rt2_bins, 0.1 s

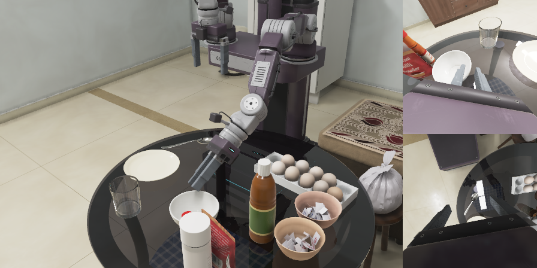R 403 58 787, 0 0 -100, 0 100 0, 110. L 726 284 596, 75 -18 -63, -47 -82 -33, 28. Camera 1323 901 1239, -62 -61 -49, -68 73 -5

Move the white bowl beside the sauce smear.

0 128 128 128 128 128 128 0 133 127 123 128 128 128 190
